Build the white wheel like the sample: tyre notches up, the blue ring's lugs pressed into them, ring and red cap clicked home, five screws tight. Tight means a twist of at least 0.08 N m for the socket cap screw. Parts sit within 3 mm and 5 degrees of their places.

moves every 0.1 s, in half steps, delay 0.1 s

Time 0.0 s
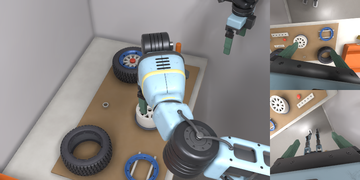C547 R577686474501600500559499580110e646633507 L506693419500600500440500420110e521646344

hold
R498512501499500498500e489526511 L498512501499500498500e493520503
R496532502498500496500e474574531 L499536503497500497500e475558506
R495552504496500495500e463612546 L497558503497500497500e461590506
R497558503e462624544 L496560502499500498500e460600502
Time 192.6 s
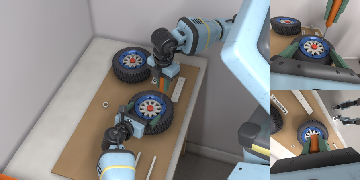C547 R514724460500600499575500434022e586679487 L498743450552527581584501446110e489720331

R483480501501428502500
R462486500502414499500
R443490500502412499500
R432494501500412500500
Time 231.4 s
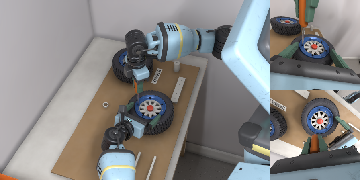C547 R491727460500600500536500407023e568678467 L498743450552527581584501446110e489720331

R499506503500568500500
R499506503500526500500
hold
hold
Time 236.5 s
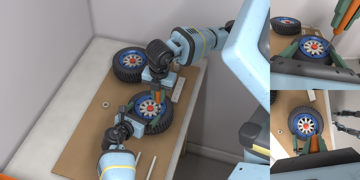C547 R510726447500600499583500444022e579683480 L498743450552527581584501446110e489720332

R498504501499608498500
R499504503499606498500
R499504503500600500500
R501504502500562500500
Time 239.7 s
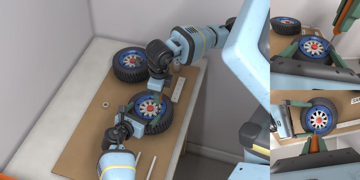C547 R510726447500600500552500585022e579680480 L498743450552527581584501446110e489720332

R499506503499612498500
R499506503499612498500
R501506502499614498500e499516498
R501506502500614500500
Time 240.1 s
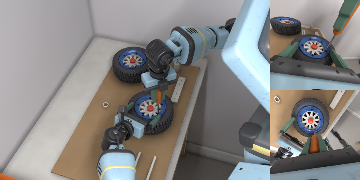C547 R510726447500600500600500507022e579682480 L498743450552526581584501446110e489720332

R501506502500614500500
R499506503499614498500
R499506503499616498500
R498506501499616498500
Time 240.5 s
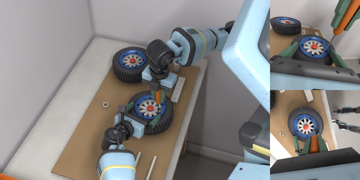C547 R510726447500600499570500428022e579683480 L498743450552526581584501446110e489720332

R498506501499618498500
R498506501500618500500
R501506502500620500500
R499506503500620500500
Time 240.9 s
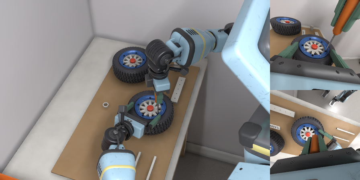C547 R510726447500600500488500401022e579685480 L498743450552526581584501446110e489720332

R499506503499618498500
R498506501499618498500
R498506501499618498500
R499506503499618498500
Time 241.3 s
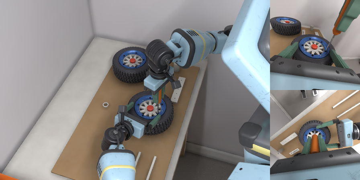C547 R510726447500600500421500438022e578687479 L498743450552526581584501446110e489720332

R499506503500618500500e497522495
R498506501502618499500
R498506501499618498500
R499506503499592498500
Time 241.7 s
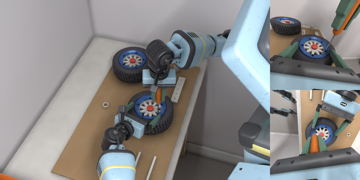C547 R510726447500600500403500523022e578691478 L498743450552526581584501446110e489720332

R499506503500544500500
hold
hold
R499498503500490500500e501486506
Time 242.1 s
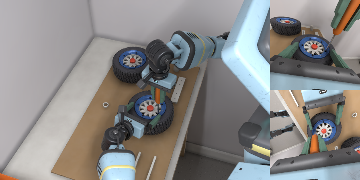C547 R510726447500600500414500551022e578691477 L498743450552527581584501446110e489720332

R499490503500472500500e503464512
R501490502500436500500e504452514
R500494500500404500500
R500500500500388500500
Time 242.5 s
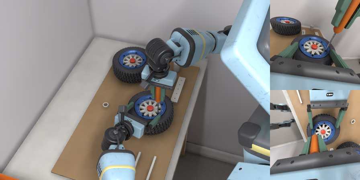C547 R510725447500600500402500518022e578684480 L498743450552527581584501446110e489720331

R498500501501386502500
R498500501501384502500
R499500503500386500500
R499502503500386500500
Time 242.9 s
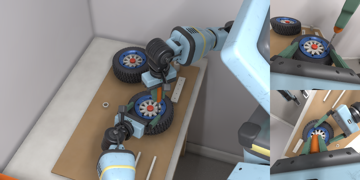C547 R510725447500600500423500436022e578682480 L498743450552527581584501446110e489720331

R498502501501386502500
R500500500501384502500
R500500500500384500500
R498500501500384500500
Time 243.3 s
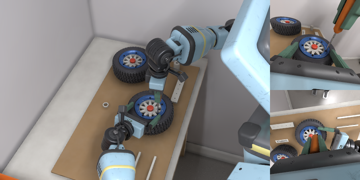C547 R510725447500600500500500400022e579681480 L498743450552527581584501446110e489720331

R498500501500386500500
R501502502501386502500
R501502502501386502500
R498500501500386500500
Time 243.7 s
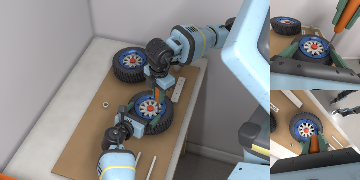C547 R510725447500600500583500444022e579680481 L498743450552527581584501446110e489720331

R498500501500384500500
R498502501500386500500
R498500501500386500500
R498500501501384502500
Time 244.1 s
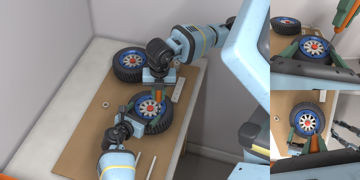C547 R510725447500600499598500518022e579679481 L498743450552527581584501446110e489720331

R500500500501386502500
R501500502502386499500
R498500501502386499500
R498502501500384500500
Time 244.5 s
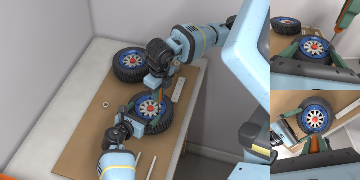C547 R510725447500600500549500587022e579678481 L498743450552527581584501446110e489720331

R498502501500394500500
R498508501501434502500
R500514500500484500500
R501512502500544500500
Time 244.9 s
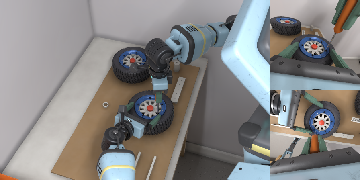C547 R510726447500600500490500599022e579678481 L498743450552527581584501446110e489720331

R499506503500590500500
R499506503499608498500
R499506503499612498500
R499506503499614498500
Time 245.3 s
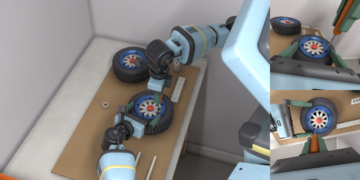C547 R510726447500600499561500580022e579679481 L498743450552527581584501446110e489720332

R501506502500614500500
R500506500500614500500
R499506503499614498500
R499506503499614498500
